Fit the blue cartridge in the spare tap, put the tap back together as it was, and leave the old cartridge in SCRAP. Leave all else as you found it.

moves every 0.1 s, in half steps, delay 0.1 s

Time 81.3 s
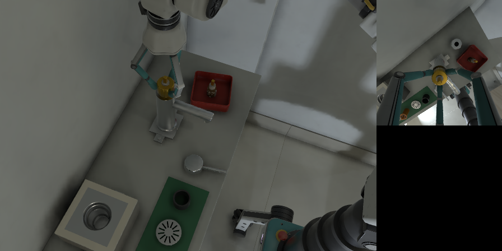C560 R493666374500600500596500471034t500477698i521512699m481512698e563605431

R502502499500654500500
R504502499500654500500e506480499
R504502499500654500500
R504502499500654500500e510474500
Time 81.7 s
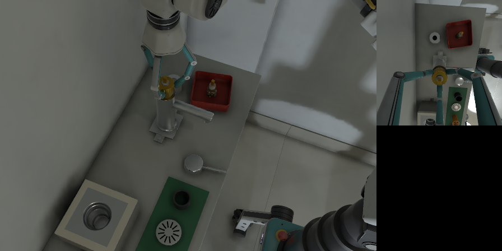C560 R493666374500600500549500413034t500477698i521512699m481512699e564602431

R505502497500654500500
R503502497500654500500
R503502497500654500500e506484499
R503502497500654500500
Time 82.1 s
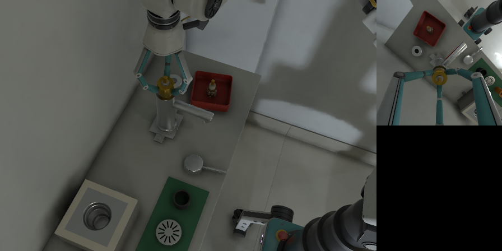C560 R493666375500600500456500410034t500477698i521512699m481512699e565599431

R503502497500654500500e507478498
R503502497500654500500
R503502497500654500500e509476498
R501502496500654500500
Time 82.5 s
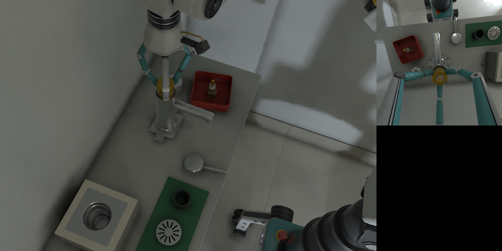C560 R493666375500600500403500475034t500477698i521512699m481513699e566595430

R501502496500654500500
R501502496500654500500e507476496
R501502496500654500500
R501502496500654500500
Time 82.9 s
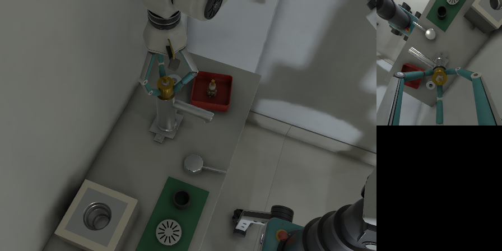C560 R493666375500600500418500558034t500477698i521512699m481512699e566591429

R501502496500654500500m538475481e508474494
R500502498500646500500
R500502498500606500500
R500502498500560500500
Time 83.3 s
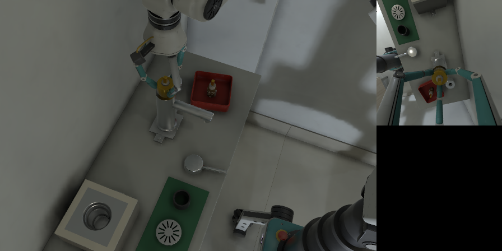C560 R493666374500600500478500597034t500477698i521512699m481512699e567587428

hold
hold
hold
hold
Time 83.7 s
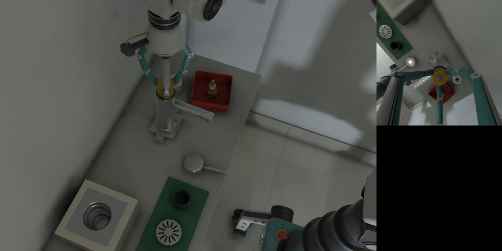C560 R493666374500600500494500600034t500477698i521512699m481512699e567586428

R500498498500498500500t500516495i478487492m521487492
R500496498500494500500t500501500i500500501m500500501
R500494498500476500500t500499500i501500500m499500500
R500496498500452500500t500499500i501501500m499501500
R500496498500412500500t500499499i501500499m499501499e499514506
